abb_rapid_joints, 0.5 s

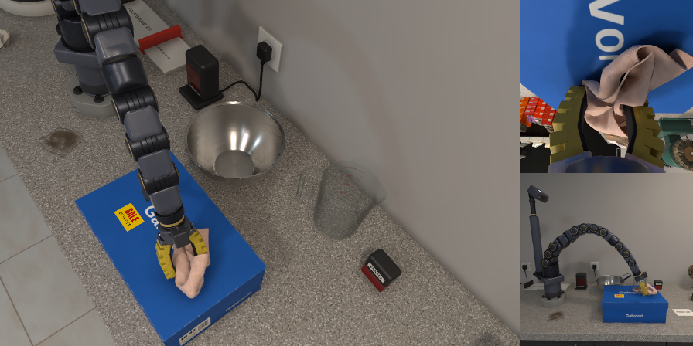R joints 57 19 -1 18 2 8 -1, 327 -485 1044, 24 -36 -90, 83 56 0, 37. Camera 436 -775 1733, 0 59 -81, 99 11 8
MoveAbsJ [57.1,19.2,-0.9,18.1,2.0,8.0,-1.2], vmax, fine, tool0;
g_MoveTo 36.8;

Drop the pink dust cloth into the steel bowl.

MoveAbsJ [56.7,17.5,-0.7,19.1,1.9,8.6,-1.5], vmax, fine, tool0;
g_MoveTo 17.3;
